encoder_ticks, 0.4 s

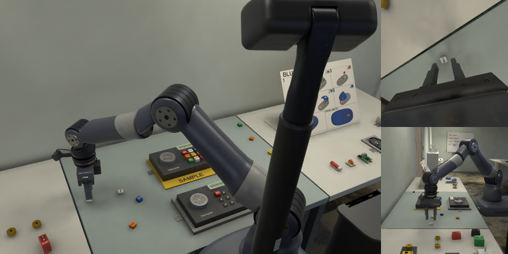R joints -40 58 56 0 66 -36, 512 379 44, -1 0 -100, 97 -25 -1, 34. Torso joints 499. Base. Camera -398 534 869, 73 -42 -54, -47 -88 5
1595,2711,2680,2050,2804,1642,34,499,0,0,2048

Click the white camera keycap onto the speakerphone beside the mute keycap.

1592,2730,2680,2050,2786,1622,34,499,0,0,2048
